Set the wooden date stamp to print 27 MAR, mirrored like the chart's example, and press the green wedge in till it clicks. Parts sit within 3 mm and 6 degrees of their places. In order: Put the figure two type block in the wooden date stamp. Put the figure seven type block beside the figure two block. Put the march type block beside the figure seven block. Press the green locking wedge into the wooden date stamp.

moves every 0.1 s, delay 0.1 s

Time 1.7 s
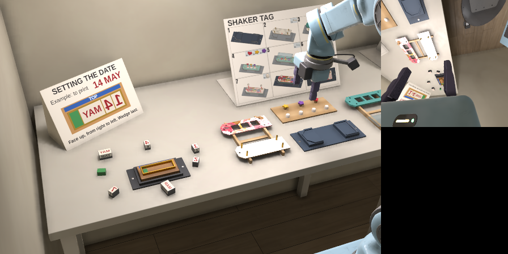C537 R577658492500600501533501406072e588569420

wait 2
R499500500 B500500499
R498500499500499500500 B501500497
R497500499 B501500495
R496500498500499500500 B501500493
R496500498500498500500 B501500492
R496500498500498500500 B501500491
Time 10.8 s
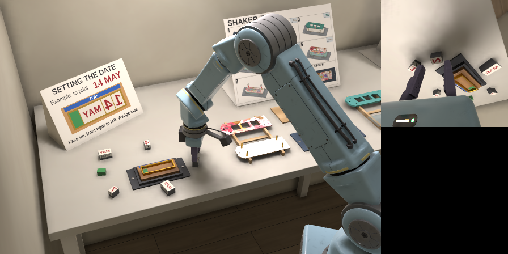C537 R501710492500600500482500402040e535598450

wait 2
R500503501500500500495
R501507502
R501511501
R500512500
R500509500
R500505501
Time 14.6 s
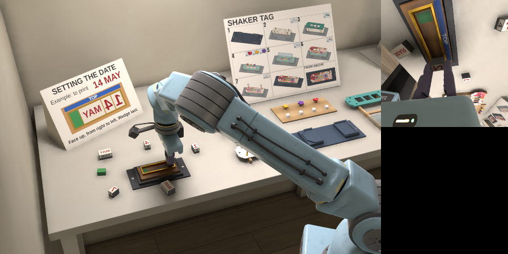C537 R482707492500600500467500594023e506617425

R500500500
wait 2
R500501499500500501500
R500502498
R499503499500500501500
R499504500
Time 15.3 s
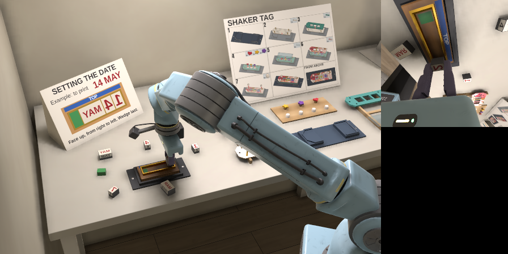C537 R482708491499600500467500594023e506616424

R500504500
R501504500
R501504500
hold
R500501500500500501510
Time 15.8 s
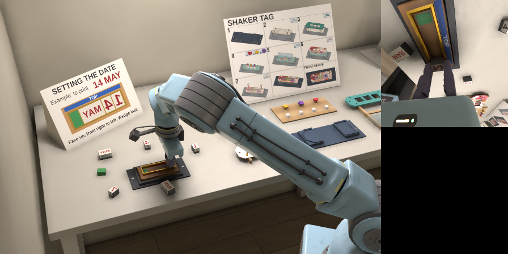C537 R482710492499600500467500594023e505617425

R500501501500500501508
hold
hold
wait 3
R500496500
R499491500
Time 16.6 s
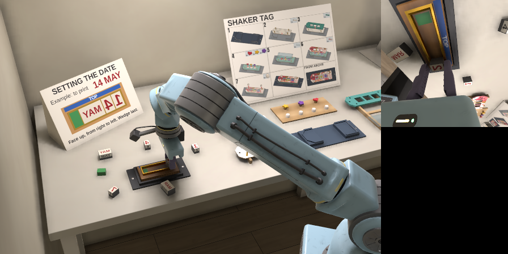C537 R482710492498600500467499594031e506617425

R497488499500502499500
R494487496500505498509
R487492491500511499500
R478497486500518499500
R469500480500526499500
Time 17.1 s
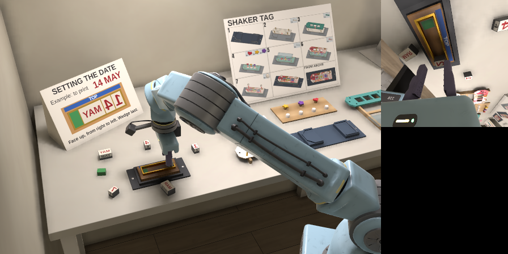C537 R479705490499600500475500597040e505616422

R461500475500533499500
R457502472500536500500
R457505472500536500500
R463508475500532500500
R470511479500526500500
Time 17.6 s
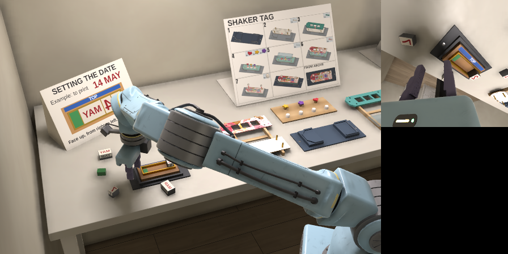C537 R459705477500600500534500594040e497629409

R480511486500518500500
R487507491500511500500
R494503496500505500500
hold
hold
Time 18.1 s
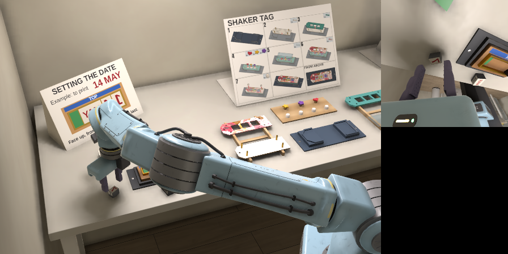C537 R448710469500600500561500579040e493637405

hold
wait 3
R498504498500500500495
R497509496
R497511496
R499511498
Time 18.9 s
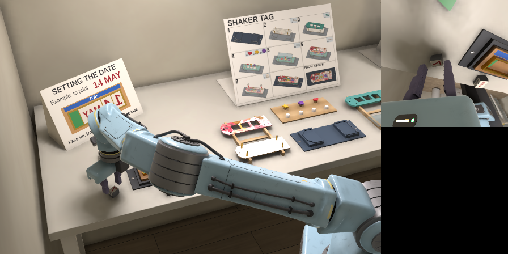C537 R447712468500600500561500580035e493639404

R500509499
R500506499500500500481
R499503499
hold
hold
